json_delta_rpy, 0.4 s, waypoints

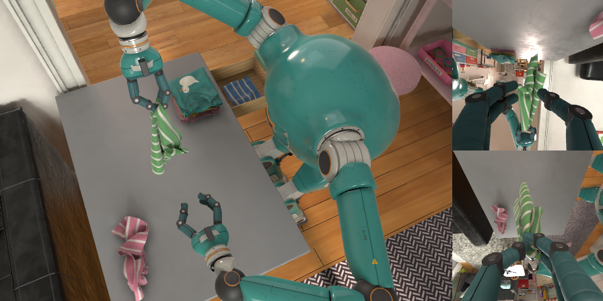R 499 4 1060, -2 42 -91, -100 -6 0, 0, tips 0 0 143, 12 0 146, -12 5 147. L 473 194 875, 7 -97 -25, 100 8 -2, 30, tips 0 24 146, 12 -23 147, -12 -22 146. Base. Camera 522 530 1740, -18 -46 -87, -94 34 2

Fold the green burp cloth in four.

{"right": {"position": {"x": 0.0, "y": 0.1, "z": 0.1}, "thumb": {"thumb_x": 0.0, "thumb_y": 21.1, "thumb_z": -13.6}, "index": {"index_x": 0.0, "index_y": -18.3, "index_z": -10.9}, "middle": {"middle_x": 0.0, "middle_y": -21.3, "middle_z": -11.5}}, "left": {"position": {"x": 0.1, "y": -0.2, "z": 0.0}, "rotation": {"roll": 0.1, "pitch": 0.0, "yaw": 0.0}, "thumb": {"thumb_x": 0.0, "thumb_y": -0.1, "thumb_z": 0.0}, "index": {"index_x": 0.0, "index_y": -0.6, "index_z": 0.1}, "middle": {"middle_x": 0.0, "middle_y": -0.7, "middle_z": 0.0}}, "base": {"forward": 0.1, "left": 0.0, "turn_left": 0.0}}
